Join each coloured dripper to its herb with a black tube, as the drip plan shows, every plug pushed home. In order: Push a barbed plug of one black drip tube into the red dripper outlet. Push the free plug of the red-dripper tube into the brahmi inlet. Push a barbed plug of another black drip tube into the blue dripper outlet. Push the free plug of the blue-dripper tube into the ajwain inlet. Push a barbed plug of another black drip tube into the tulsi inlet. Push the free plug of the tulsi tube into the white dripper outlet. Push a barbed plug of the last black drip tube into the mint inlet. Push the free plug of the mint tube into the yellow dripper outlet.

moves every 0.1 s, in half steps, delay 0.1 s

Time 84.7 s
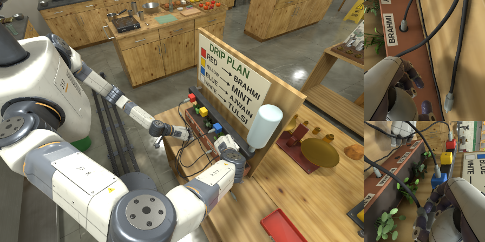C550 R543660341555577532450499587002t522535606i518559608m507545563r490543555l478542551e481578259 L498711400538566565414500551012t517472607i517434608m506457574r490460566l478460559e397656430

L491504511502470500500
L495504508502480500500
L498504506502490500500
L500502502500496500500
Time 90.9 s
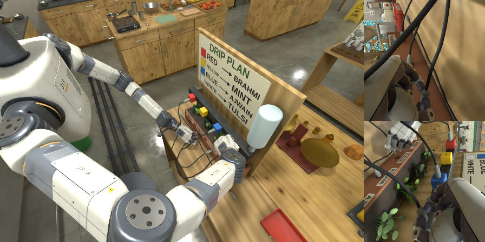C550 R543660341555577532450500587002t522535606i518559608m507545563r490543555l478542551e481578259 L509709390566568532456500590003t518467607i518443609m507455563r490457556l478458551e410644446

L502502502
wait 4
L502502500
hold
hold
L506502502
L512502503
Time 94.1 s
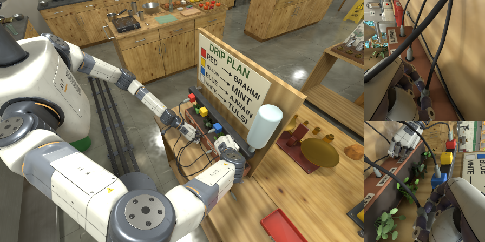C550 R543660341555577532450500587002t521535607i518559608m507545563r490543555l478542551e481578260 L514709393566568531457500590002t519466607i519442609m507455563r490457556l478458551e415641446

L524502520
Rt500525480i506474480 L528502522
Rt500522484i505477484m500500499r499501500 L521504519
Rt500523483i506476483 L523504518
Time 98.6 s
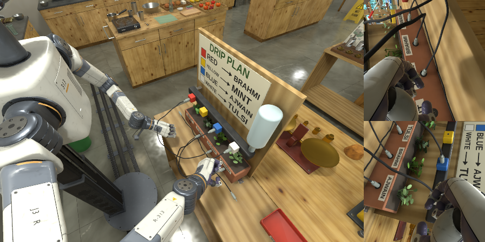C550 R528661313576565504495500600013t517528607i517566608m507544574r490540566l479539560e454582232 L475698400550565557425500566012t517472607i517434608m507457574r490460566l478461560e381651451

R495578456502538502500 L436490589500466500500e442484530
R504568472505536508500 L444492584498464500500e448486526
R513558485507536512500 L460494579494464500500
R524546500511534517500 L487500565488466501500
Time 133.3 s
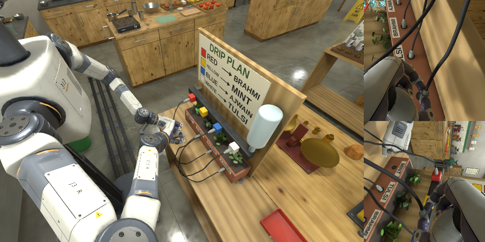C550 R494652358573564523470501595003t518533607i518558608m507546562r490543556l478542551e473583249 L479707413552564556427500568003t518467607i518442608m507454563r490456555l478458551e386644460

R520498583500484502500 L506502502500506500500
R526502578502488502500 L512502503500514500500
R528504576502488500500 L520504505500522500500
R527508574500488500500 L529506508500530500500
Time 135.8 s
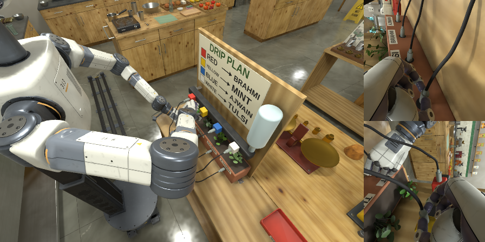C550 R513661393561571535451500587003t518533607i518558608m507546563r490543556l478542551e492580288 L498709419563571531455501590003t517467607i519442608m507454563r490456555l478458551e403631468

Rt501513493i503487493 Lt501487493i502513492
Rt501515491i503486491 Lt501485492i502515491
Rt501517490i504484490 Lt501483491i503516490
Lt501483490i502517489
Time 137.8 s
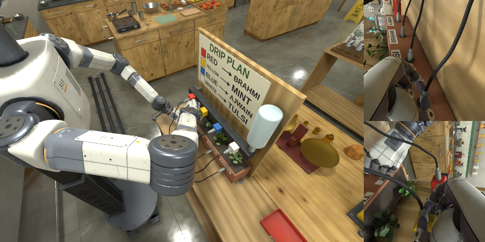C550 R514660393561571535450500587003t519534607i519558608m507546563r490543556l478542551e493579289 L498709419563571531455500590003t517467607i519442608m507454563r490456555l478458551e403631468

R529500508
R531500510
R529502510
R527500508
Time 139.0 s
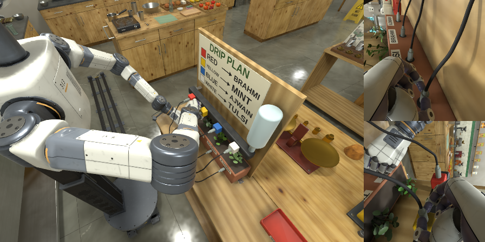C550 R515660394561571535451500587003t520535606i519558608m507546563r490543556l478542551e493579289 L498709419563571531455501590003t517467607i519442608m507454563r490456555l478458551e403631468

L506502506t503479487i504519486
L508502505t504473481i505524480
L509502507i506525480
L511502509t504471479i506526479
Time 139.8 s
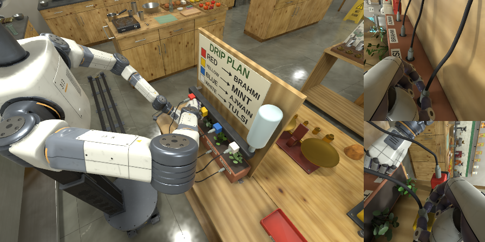C550 R515660394561571535451500587002t520535607i519558608m507546563r490543556l478542551e493579290 L499709419564571531456501590003t518466607i519442608m507454563r490456555l478458551e403630468

L515502515
L517502517
L519502519
L519502519
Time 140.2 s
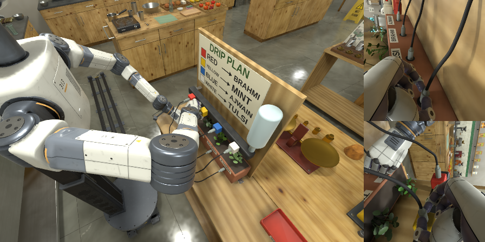C550 R515660394561571535451500587002t520535607i519558608m507546563r490543556l478542551e493579290 L499709419563571530456501590003t519466607i519442608m507454563r490456555l478458551e404630468

L522502520
L524502520
L526502522
L519502519
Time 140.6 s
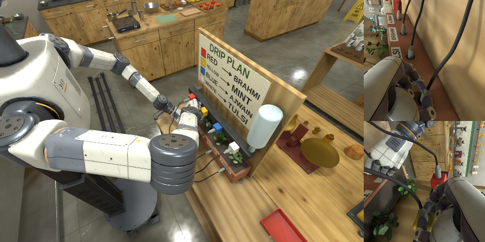C550 R515660394561571535451500587002t520535607i519558608m507546563r490543556l478542551e493579290 L501709420564571530456501590003t520466607i519442608m507454563r490456555l478458551e405630467

L521502519
hold
L515502513
L509502507
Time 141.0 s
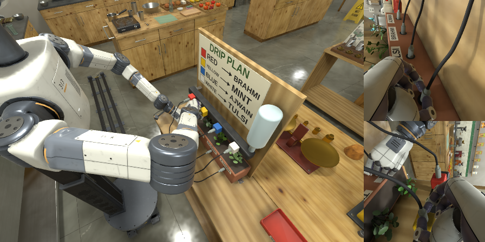C550 R515660394561571535451500587002t520535607i519558608m507546563r490543556l478542551e493579290 L501709420563571530456501590003t521466607i519442607m507454563r490456555l478458551e405630467

L506502506
hold
hold
R504502502 L504502504
R502500500 L502502502
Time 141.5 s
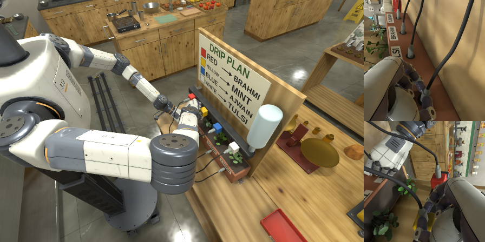C550 R515660394561571535451500587002t520535607i519558608m507546563r490543556l478542551e493579289 L501709420563571531456501590003t521466607i519442608m507454563r490456555l478458551e405630467

R498500500 L498502500
R496500498t502526481i506474480 L496502498
Rt501524483i505476482m500500499
R496500498t501520487i504479486m500500498r500501499l500501499 Lt501475482i505524483m500500499
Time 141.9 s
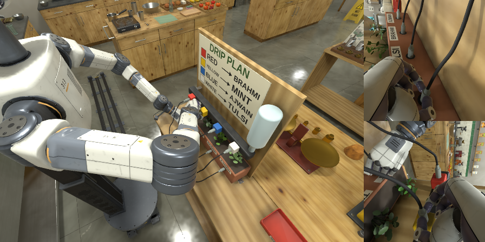C550 R515660394561571535451500587002t520535607i518558609m507546563r490543556l478542551e493579289 L501709420563571531455501589002t520466607i518442608m507454563r490456555l478458551e404630468

Rt500516490i503483490 Lt500479486i504521486m500500498r500499499l500499499
Ri503483489 Lt500483489i504517489
Rt501519487i504481486m500500501l500500501 Lt500481487i504519487r500500499
Rt502522485i504479484r500500501 L498500498t501478484i505522484m500500501r500501500l500501500
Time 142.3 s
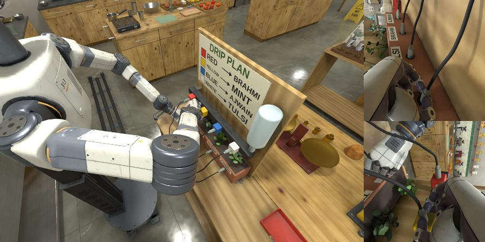C550 R515660394561571535451500587003t519534607i519558609m507546561r490544555l478543550e493579289 L500709420563571531455501590002t519466607i518442609m507454561r490456555l478457550e404630468

Rt501512493i502488493 Lt500488493i502512493m500500501
Rt501500500i501500500m500500499r500500499l500500499 Lt500500501i500501500m500500499r500499500l500499500
Rt500498500i500502500r500500499 Lt500502500i500498500m500500499r500499500l500499500
Rt500496500i499504500 Lt500504500i499495500
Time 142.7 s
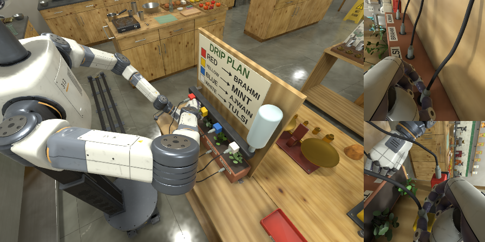C550 R515660394561571535451500587004t519533607i520558609m507546561r490543555l477543550e493579289 L500709420563571531455500590004t519467608i518442609m507454561r490456555l477457550e404630468

Rt500492501i499509499m500499503r500499502l501499502 Lt500508500i499491499m500501503r500502502l500500501
Rt499494500i499507499m500499506r500499504l501499503 Lt499506500i499493499m500503507r500501503l501502505
Rt499498499i499504499r500498507l501498504 Lt499502499i500497499m500501506r500502504l501503506
Rt499501499m500500506r500499504l501498506 Lt499499499m500500506r500502507l501503506
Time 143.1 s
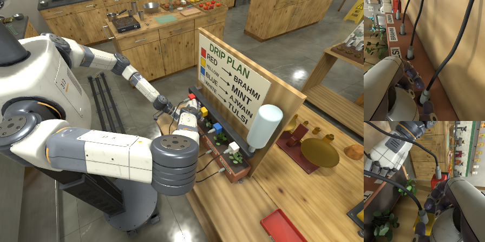C550 R515660394561571535451500587015t519526607i518567608m507544566r490542558l478541552e493579289 L500709420563571531455500589014t519474607i517433608m507457566r490457557l478459553e404630468

R498496498i499499500m500500506r500497504l500499503 L500498500m499500506l500501503
R494490496t499501500m500500505r500498504l500500502 L498496498m499500506r500500504l501500502
R489480493m500499504l500500502 L494490498t499499500r500500502l501500502
R485468489 L492484497r500500502
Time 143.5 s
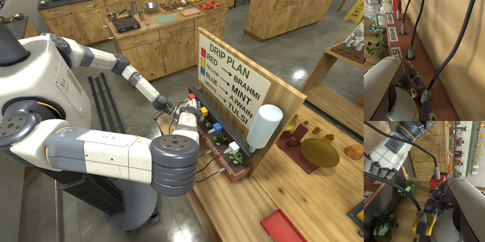C550 R514659393561571535451500587013t518527606i517566608m507544572r490539564l478540556e493579288 L500709419563571531455500589013t518473607i518434608m506457573r490459564l478460558e404630468

R486462477500502500500r500501501l500500502 L488478495
R491466459500504498500r500501501 L485474491r500501501
R503476436502506498500 L479472489502498500500e495482516
R516488415502510498500 L471474488502496500500e487490515
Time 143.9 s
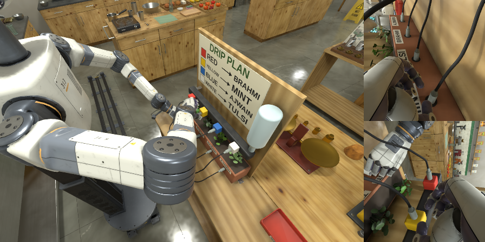C550 R512653387563570534452500588012t517528606i517566608m507543574r490540566l478540559e491573283 L497704418563571531455501589012t517472607i518434608m506456574r490460566l479461559e403628470

R525496398502512498500l501499501 L461480485502492498500e475502512
R528498392500512496500 L451488484502490496500
R528498392500512496500 L440490480504488494500
R528498392502514496500 L434494481504486494500
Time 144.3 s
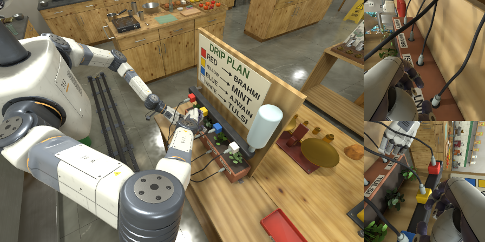C550 R517651367566569529459500591012t517528606i517566608m507543574r490540566l479539560e485573266 L489701416563569536451500587012t517472607i518434608m506456574r490460566l479461559e399628473

R528500390502514496500 L431496483504484494500
R528500392502514496500 L433494489504484494500
R530500392500514496500 L438488498504484496500e456510503
R530500392500514496500 L443482510504486498500
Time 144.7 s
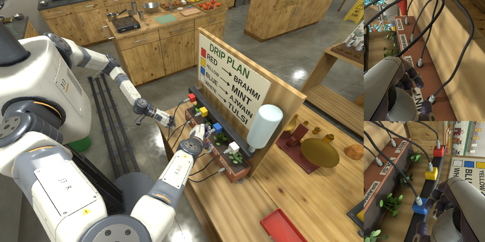C550 R522651345571566524468500595012t517528606i517566608m507543574r490540566l479539560e473574249 L476699413561566544442500581012t517472607i518434608m506456574r490460566l479461559e388633472

R528502394502512496500 L447476522502486498500
R525508396502512498500 L452472534502488498500
R517520401500512498500 L455466539502488500500
R507536405500512498500 L457462543500488500500
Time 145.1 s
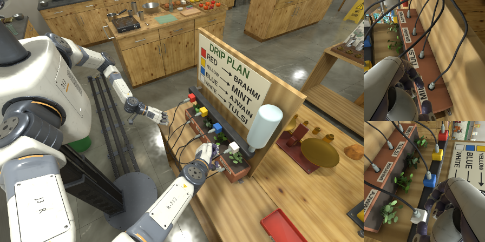C550 R527652324574565518476500597012t517528606i517566608m507543574r490540566l479539560e461575237 L465694418558564550435500576012t517472607i518434608m506456574r490460566l479461559e379631475

R498552416500510500500 L461466543500490500500
R493556428500508500500 L467470539500492500500
R490554439500506500500 L472474532500492500500
R490556439500506500500 L474476530500492500500e479472518
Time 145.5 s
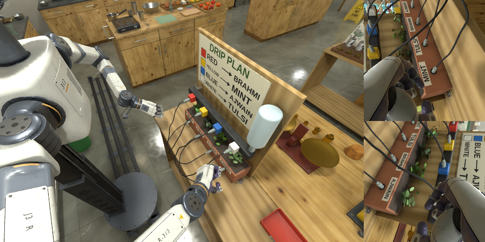C550 R527661308575564514482500598012t517528606i517566608m507543574r490540566l479539560e451581230 L458687426555565553430500571012t517472607i518434608m506456574r490460566l479461559e371625480

R487562433498506500500 L474478528502492500500
R488556443498506498500 L480482524502494500500
R491542455 L485486517500496500500
R496524474500504500500 L491492511
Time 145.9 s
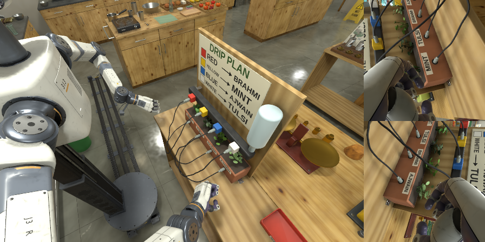C550 R525672296576564510486500599012t517528606i517566608m507543574r490540566l479539560e447585228 L453683431552564556427500568012t517472607i518434608m506456574r490460566l479461559e367620484

L496496504
hold
R500500500
hold
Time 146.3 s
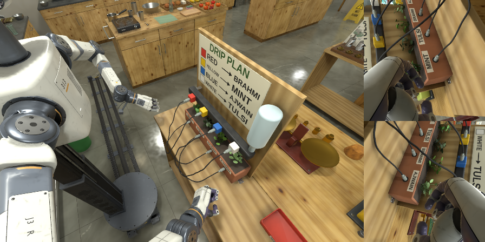C550 R524674294576564509487500599012t517528606i517566608m507543574r490540566l479539560e446585228 L452682432552564556426500568012t517472607i518434608m506456574r490460566l479461559e366618484

hold
hold
hold
hold
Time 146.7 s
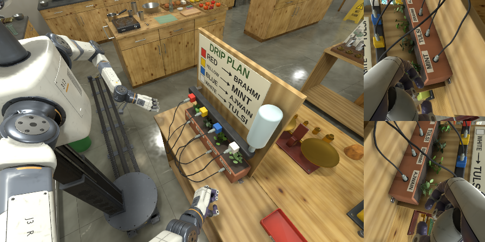C550 R524674294576564509487500599012t517528606i517566608m507543574r490540566l479539560e446585228 L452682432552564556426500568012t517472607i518434608m506456574r490460566l479461559e366618484

hold
hold
hold
hold
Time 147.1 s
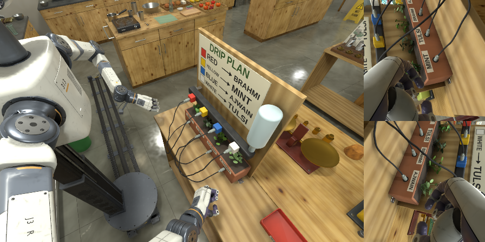C550 R524674294576564509487500599012t517528606i517566608m507543574r490540566l479539560e446585228 L452682432552564556426500568012t517472607i518434608m506456574r490460566l479461559e366618484

done
